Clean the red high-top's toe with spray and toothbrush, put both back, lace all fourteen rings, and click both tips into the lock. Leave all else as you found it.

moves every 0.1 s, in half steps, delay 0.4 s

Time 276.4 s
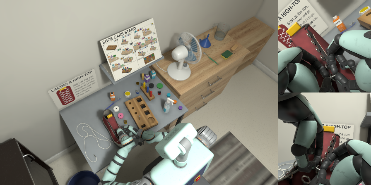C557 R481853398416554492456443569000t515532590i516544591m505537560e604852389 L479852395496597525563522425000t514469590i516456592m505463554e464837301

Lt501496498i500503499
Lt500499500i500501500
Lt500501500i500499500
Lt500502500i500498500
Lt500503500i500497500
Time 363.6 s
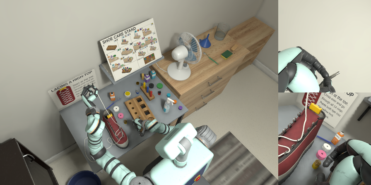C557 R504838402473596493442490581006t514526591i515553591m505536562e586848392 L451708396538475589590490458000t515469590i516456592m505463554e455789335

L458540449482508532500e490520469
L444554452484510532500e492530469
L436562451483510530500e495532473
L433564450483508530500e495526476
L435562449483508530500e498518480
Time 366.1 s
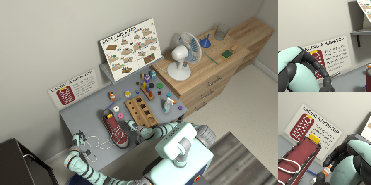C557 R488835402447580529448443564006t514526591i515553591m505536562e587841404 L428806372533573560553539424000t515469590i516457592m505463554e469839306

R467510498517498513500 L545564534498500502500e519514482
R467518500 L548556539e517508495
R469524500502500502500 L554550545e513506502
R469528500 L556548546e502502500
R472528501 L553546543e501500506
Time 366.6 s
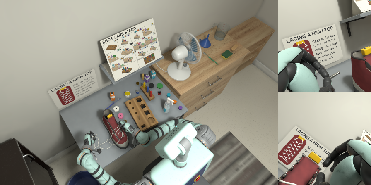C557 R477833403433558546460420544006t514526591i515553591m505536562e583837407 L439827381531576557550538422000t515469590i516457592m505463554e481849299

R479528506 L543536530e507500517
R488528511 L532522520e500496518
R498522502 L523512512e486492513
R508516490 L513508506e480492512
R513514485 L511506502e485494517
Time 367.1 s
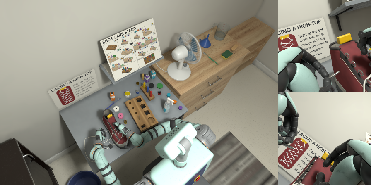C557 R468839404431555548462417540006t514526591i515553591m505536562e576836404 L453841393531576557549538422000t515469590i516457592m505463554e487853293

R513512485t500499500 L509504502
R509494486 L509504504
R506476487 L511502504
R504478489
Re488484511
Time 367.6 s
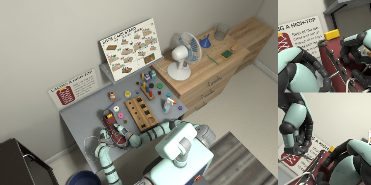C557 R467845403431555548462417541006t515527590i515553591m505536562e576837403 L458845397531576557550538422000t515469590i516457592m505463554e488853292

R504500497
hold
hold
hold
L502500500
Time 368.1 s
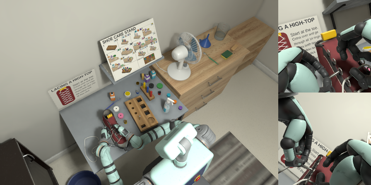C557 R468841401431555548462417541006t514526591i515553591m505536562e576837403 L459846398531576557550539422000t515469590i516457592m505463554e489853293

hold
hold
hold
hold
hold
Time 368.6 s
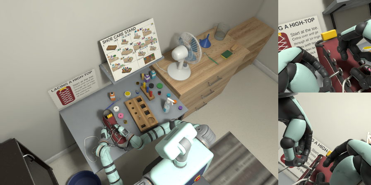C557 R468842401431555548462417541006t514526591i515553591m505536562e576837403 L459846398531576557550538422000t515469590i516457592m505463554e489853293

hold
hold
hold
hold
hold
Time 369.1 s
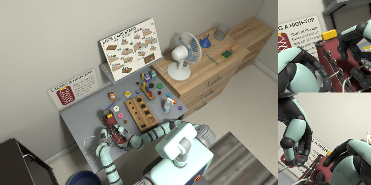C557 R468842401431555548462417541006t514526591i515553591m505536562e576837403 L459846398531576557550538422000t515469590i516457592m505463554e489853293

hold
hold
R502500498489502494500 L504502499505498505500
R502498500480504490500 L504502499508496509500e495496507
R500500500482502491500 L508500500505496507500e485494505
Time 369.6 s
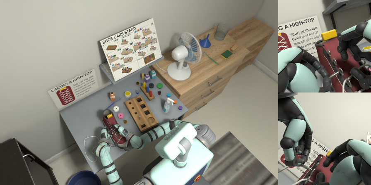C557 R468842401431555548462417541006t514526591i515553591m505536562e576837403 L459846398531576557550538422000t515468590i516457592m505463554e489853293

R498504500487502494500 L513500502e482492512
R498508500491502496500 L515500503e485494519
R498508502493502495500 L513498506
R498508502491502496500 L515498505
R500506500491502498500 L515496503
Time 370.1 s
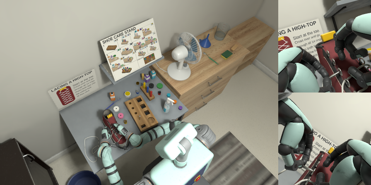C557 R467842401436564542458425551007t514526591i515553591m505536562e575837402 L460846398526575561550544425000t515469590i516456592m505463554e490854291

R502504500
R502502498500500498500 L506500499
hold
hold
Rt500503500i500498500
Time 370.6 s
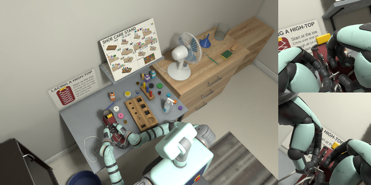C557 R466844402439570537457431558007t514526591i515553591m505536562e574838400 L462845400526575561550544425000t515469590i516456592m505463554e490854292

Rt500505500i500495500
hold
Ri501495500
Rt500502500i501495500
Rt500502500i501495500
Rt500503500i500495500
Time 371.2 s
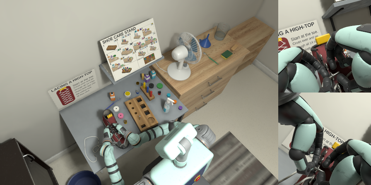C557 R466844402439570537456431558002t515529591i515550592m505536562e573837400 L462845400526575561550544425000t515469590i516456592m505463554e491854292

Rt500504500
Rt500500499i500499499
Rt501502498i501497498m500500499
Rm500500497
Rt500503498
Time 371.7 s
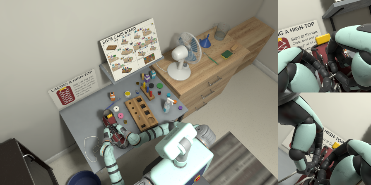C557 R466844402439570537456431558000t514532591i516544592m505536562e573837400 L462845400526575561550544425000t515469590i516456592m505463554e491854292

Ri500496498m500500497
Rm500500497
hold
Lt500497499i501504498
Rm500501499 Lt500499499i500501499
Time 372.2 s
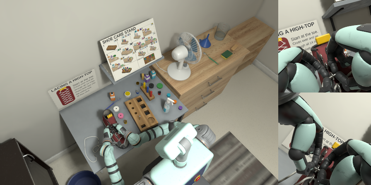C557 R466844402439570537456431558000t515532590i516544592m505536559e573837400 L462845400526575561550544425000t515469590i516456592m505463554e491854292

Rm500501499 Lt500501500i500499500
Lt500502500i500498500
Rt501504498m500500499 Lt500502500i500497500
Lt500503500i499497500
Lt500506500i499492500m500500503
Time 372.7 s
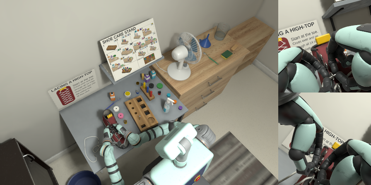C557 R466844402439570537456431558000t514531590i516543592m505537556e573837400 L462845400526575561550544425000t515469590i516456592m505463554e491854292

Ri501496497m500500499 Lt500503500m500500505
Lm500500502
Lm500500505
R504500499 Lm500500504
R509500502502502498500 L503496495m500500504
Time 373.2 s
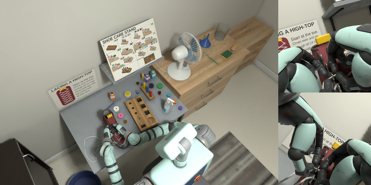C557 R466844402439570537456431558000t515531590i516543592m505537555e573837400 L462845400526575561550544425005t515474590i515450592m505463555e491854292

R513500504503506495500 L502494489
R513500504503504495500 L499492486m500500501
R511500502504502497500 L497490482
R510498500504502497500 L495490483
R510498500502502498500 L495492485
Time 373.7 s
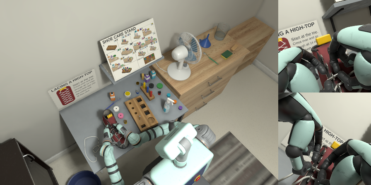C557 R467844403441571539456431558000t515531590i516543592m505537555e574838400 L462844399526575561550544425007t514474590i515447592m505463561e490854292

L498496490
hold
hold
hold
R507486503
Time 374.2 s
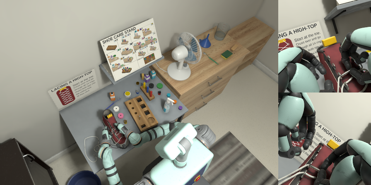C557 R469843404444571542456431558000t515531590i516543592m505537555e575838400 L460842395526575561550544425007t514474590i515447592m505463562e488853289

R510472508
R514480508e496480521
R518494509502502500500 L504498497
R520504508505508495500 L507494495
R522508506508510490500 L510488490500498502500
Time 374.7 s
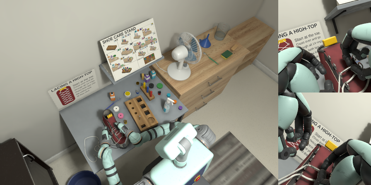C557 R470841405444572542456432558000t515531590i516543592m505537555e575838400 L460842395526575561550544425007t514474590i515447592m505463562e488853289

R514502499504500501500 L515484493500492510500
R507496495499488516500 L518482500500488518500e507502527
R504494497496482523500 L521482504500484522500e501500524
R502494498495482525500 L522482506501484524500e498498521
R501494496495482525500 L522482506500486522500e494496524
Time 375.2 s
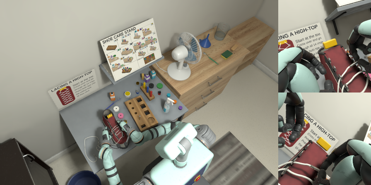C557 R474840407448572546456431557000t515531590i516543592m505537555e577838401 L461840394524575561550545426007t514474590i515447592m505463562e489853288

R501494494497482525500 L520484506500486520500e493494526
R501494496497482525500 L520488508500486518500e489494527
R501494496496482523500 L520488510500488518500e485492527
R501494496496482523500 L520490510499490516500e481492528
R499494496496482523500 L518490511501490514500e481490528
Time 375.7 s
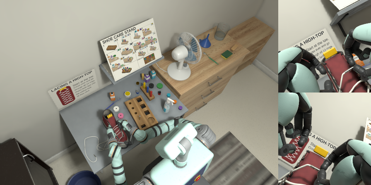C557 R474838407427559534463424553000t515531590i516543592m505537555e583837407 L465835396499578563550555433007t514474590i515447592m505463562e493855290

R499498496497488515500 L511494506500494510500e482492524
R502500498
hold
hold
hold
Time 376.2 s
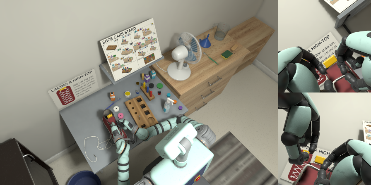C557 R472835406412543519472419551000t515531590i516543592m505537555e588835411 L469831399480576561548562438007t514474590i515447592m505463562e493854293

hold
L504504499
hold
hold
hold
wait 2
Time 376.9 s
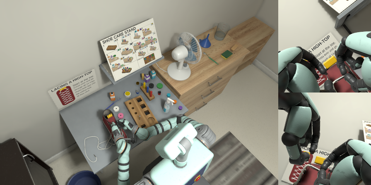C557 R472835406411542518472419551000t515531590i516543592m505537555e589835411 L469832399479576561547562438007t514474590i515447592m505463562e493854294

hold
hold
hold
L507506503500490500500e494494524
Rt499504498 L510514510500482500500e500496533
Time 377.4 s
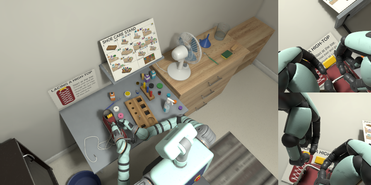C557 R472835406411542518472419551000t515532590i516543592m505537555e589835411 L469832399480576561547562438007t514474590i515447592m505463562e493854294

L509516513500486500500e492494530
L504514511500494500500e482490524
L501508506500498500500e481490518
hold
hold
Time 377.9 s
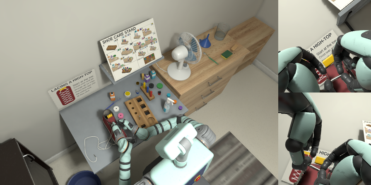C557 R472835406411542518472419551000t515532590i516543592m505537555e589835411 L470833400476576560552562441007t514474590i515447592m505463562e494855295

L504502497
Lt500498500i500503500
Lt500496500i500505500
Li500505500
Lt500497500i501506500
Lt500498500i501506500
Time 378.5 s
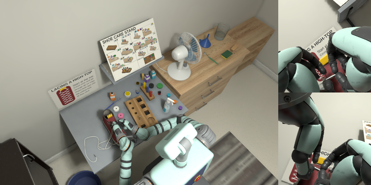C557 R472835406411542518472419551000t514532590i516544592m505537555e589835411 L470835402474577559554562443007t514474590i515447592m505463562e494854296

Lt500498500i501506499
Lt500497500
Lt500496500i500501499
Lt500496500
Lt500499499i500503498
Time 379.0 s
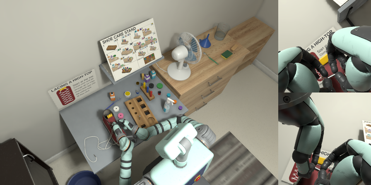C557 R472835406411542518472419551000t514532590i516544592m505537555e589835411 L470835402474577559554562443000t515470590i516454592m505463562e494854296

Lt501498498i501506497m500500498
Lm500500497
Lt501497498
Rt501503499i501496498 Lt500496498m500500497
Rt500501500i500499499
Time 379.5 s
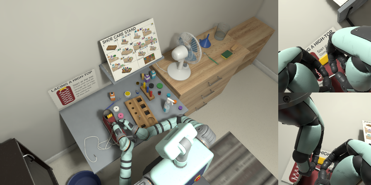C557 R472835406411542518472419551000t514532590i516543592m505537555e589835411 L470835402474577559554562443000t514468591i516455592m505463562e494854296

Rt500499500i500501500 Lm500500497
Rt500498500
Rt500497500i500502500
Rt500497500i499504500 Lm500500498
Rt500495500i499508500m500499504
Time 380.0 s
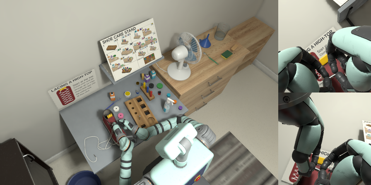C557 R472835406411542518472419551000t514531590i516543592m505537555e589835411 L470835402474577559554562443000t515469591i516456592m505463558e494854296

Rt500497500m500500505
Rm500500505
Rm500500504
R504502499t501500500m500500503
R510506508502500502500 L499508504495502495500e472488522
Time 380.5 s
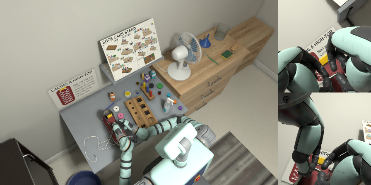C557 R472835406411542518472419551002t514528590i515548592m505537555e589835411 L470835402474577559554562443000t515469591i516457592m505463555e494854296

R514512518505498503500 L492514510490506490500e459482528
R511520524507498505500 L487518517485508487500e456478537
R507520525509500504500 L485524519480508483500
R504512511507500503500 L490514512488506488500
R502504502 L500504502
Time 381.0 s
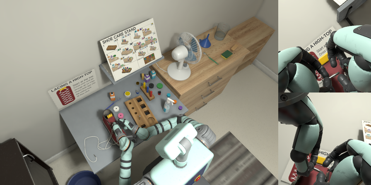C557 R473836407411541519473418551006t515526590i515553592m505537562e590835412 L469836403476578558555560442000t515469591i516456592m505463555e492854297

hold
hold
hold
hold
L504500499506502509500
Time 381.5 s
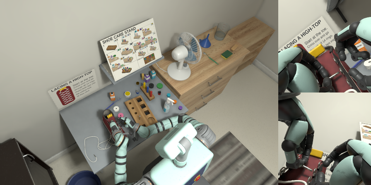C557 R474839412410538520475415546006t515526590i515553592m505537562e592835413 L466840406487586550557547433000t515469591i516456592m505463555e487851302

R502500498498498498500 L506500499512502518500
L506502497512502522500
R503500495498500498500 L506502497512502520500
R500502498498500498500 L509502502508502511500
R496504501 L509504506
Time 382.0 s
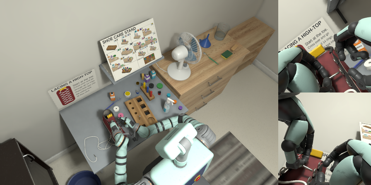C557 R474839412410538520475415546006t515526590i515553592m505537562e592835413 L467840406485585551555550433000t515469591i516456592m505463555e487851301

R496506501500500498500e479486506 L512504508
R498506500498500498500 L512504508
R498506500498498498500 L511504506
R496506499 L511502504
R498502498500500498500 L509502502
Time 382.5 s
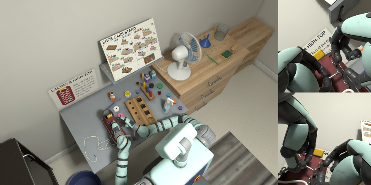C557 R474840412410539518473416548006t515526590i515553592m505537562e592835413 L467840407475577558547562437000t514469591i516457592m505463555e487852297

hold
hold
L502500498
hold
hold
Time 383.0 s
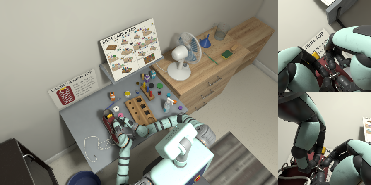C557 R472841413411541517471418549006t515526590i515553592m505537562e590833414 L470841410475577558547562437000t514469591i516457592m505463555e489852299

hold
L502500498
hold
L504500497
L504500497
hold
Rt500505500i500495500
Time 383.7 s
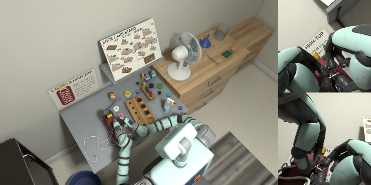C557 R472841413411542517471418549006t515526590i515553592m505537562e590833414 L469840410475577558547562437000t514469591i516457592m505463555e489852299

hold
Ri501495500
Rt500503500i501495500
Ri501495499
Rt499502500i500495499
Rt500503500i500499500
Rt500501499i500499499
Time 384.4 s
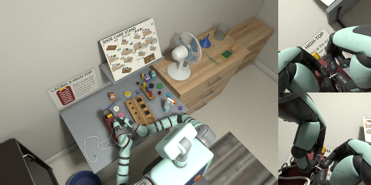C557 R472841413411542517471418549000t515530590i515548592m505537562e590833414 L469840410475577558547562437000t514469591i516456592m505463555e489852299

Rt501502498i501497498m500500498
Rm500500497
Rt500503498i500496498
Rt500502499i500497499m500500497
hold
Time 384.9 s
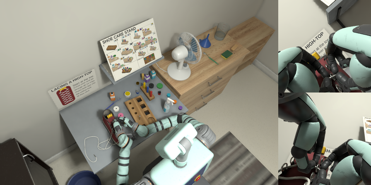C557 R472841413411542517471418549000t515532591i516545592m505537562e590833414 L469840410475577558547562437000t514469591i516456592m505463555e489852299

hold
Lt500498499i500503498
Lt501500500i500501500
Lt500501500i500499500
Lt500502500i500498500
Lt500503500i500497500
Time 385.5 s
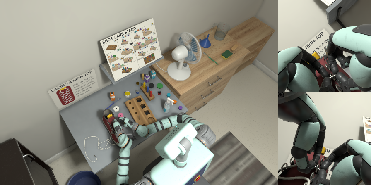C557 R472841413411542517471418549000t515532590i516544592m505537558e590833414 L469840410475577558547562437000t514469591i516456592m505463555e489852299

Lt500503500i500496500
Lt500505500i499492500m500500503
Lt500503500m500500505
Lt500501500m500500505
Lm500500505
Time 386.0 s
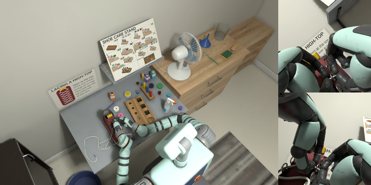C557 R472841413411542517471418549000t515532590i516544592m506537557e590833414 L469840410475577558547562437000t515471591i516454592m505463555e489852299

R506500499504504497500 L503498495
R513500502508512490500 L504494489
R513498502510514488500 L501490484
R511498502506510491500 L500488480i500500499
R511500502503508493500 L500488478
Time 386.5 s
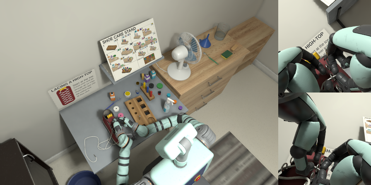C557 R472841413411542518471418549000t515532590i516544592m506537557e590833414 L469840409475577558547562437006t514474591i515447592m505464561e489852299

R509502502503506495500 L498488478
R506500499504504497500 L499490482
hold
R504500497
hold
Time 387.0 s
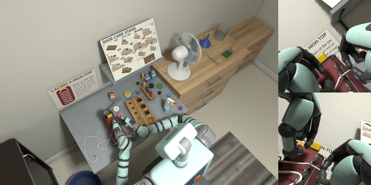C557 R475841415417548529469417547000t515532590i516544592m506537557e591834413 L469837405475577558547562437006t514474591i515447591m505463562e488852297

L504500497
R505498503
R511492516
R516492521
R517496515
R515500505504504497500e494488511
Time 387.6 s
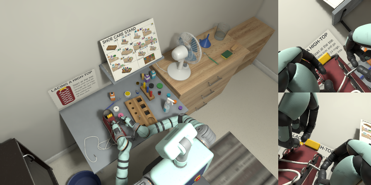C557 R476841415418548531469417547000t515532590i516544592m506537557e592834413 L468836403475577558547562437006t514474591i515447591m505463562e488852296

R514500497506510491500
R509498494510514488500 L504500499504506497500
R506494491510516490500 L509496502510514488500e462482503
R504492491510514490500 L511494504513520483500
R504492491510514490500 L513492504515522481500
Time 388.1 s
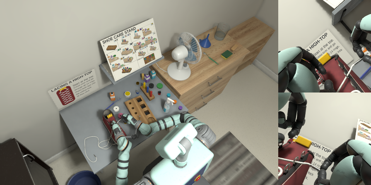C557 R480840420420549533468417546000t515532590i516544592m506537557e595833416 L469836403475577558547562437006t514474591i515447591m505463562e488852296

R504494491510516490500 L513494504515524481500
R505494493510516490500 L513494504513524481500
R503492493510516490500 L512496510513522481500
R504490491512518488500 L514502518514522479500
R506488491514522487500 L517508523514524479500
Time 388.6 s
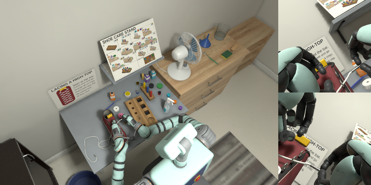C557 R481838419431553549466416543000t515532590i516544592m506537557e592835413 L471834405495573568546562437006t514474591i515447591m505463562e482850292

R504488491516522487500 L517508525515524481500
R504492491512518488500 L512506520511518486500
Re476490501 L508502509505508493500
hold
hold
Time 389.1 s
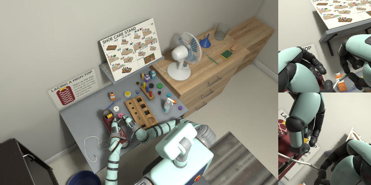C557 R483835418448554566464416540000t515532590i516544592m506537557e586838407 L475834410524562575543562435006t514474591i515447591m505463562e473846290

hold
L506502497
R502500498 L506502499502502500500
L509506504503506495500
L514510511505510493500
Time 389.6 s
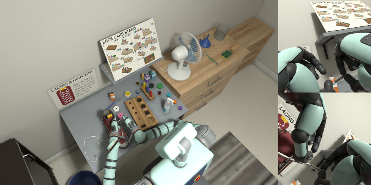C557 R483834417454553571463416539000t515532590i516544592m506537557e583839404 L476834412531557576543563435006t514474591i515447591m505463562e470843291

L517510513505508493500
L514510511
L511508506
L508502500
L506500499
